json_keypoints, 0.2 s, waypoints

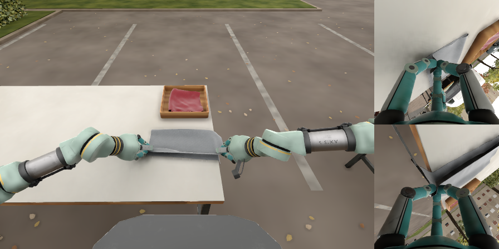R 510 -133 849, 48 43 -76, 57 51 64, 0, tips 0 -10 145, 6 5 144, -6 4 144. L 522 153 850, 51 -45 -73, 85 40 34, 0, tips 0 8 145, 8 -3 145, -7 -2 145. Base. Head 0 45. Camera 107 1 1397, 71 0 -71, 0 -100 0
{"right": {"points": [453.2, -184.7, 941.0, 504.6, -137.9, 842.7, 516.1, -127.4, 855.8], "thumb": [0.0, -9.8, 144.8], "index": [5.7, 5.1, 143.5], "middle": [-5.9, 4.1, 143.5]}, "left": {"points": [461.2, 207.2, 937.9, 530.5, 156.7, 853.4, 513.5, 148.6, 846.6], "thumb": [0.0, 7.6, 145.0], "index": [7.8, -3.2, 145.1], "middle": [-7.3, -2.0, 144.7]}, "base": [0.0, 0.0, 0.000], "head": [0.002, 0.784]}

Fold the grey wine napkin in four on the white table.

{"right": {"points": [448.2, -185.8, 935.7, 499.8, -138.8, 837.5, 511.1, -128.5, 850.5], "thumb": [0.0, -2.4, 141.0], "index": [-1.5, -0.6, 138.7], "middle": [1.4, -0.5, 139.1]}, "left": {"points": [455.2, 207.3, 932.6, 524.5, 156.9, 848.1, 507.5, 148.8, 841.3], "thumb": [0.0, 0.8, 141.1], "index": [-4.3, 2.2, 138.8], "middle": [4.4, 2.4, 137.9]}, "base": [0.1, 0.2, 0.000], "head": [0.003, 0.784]}
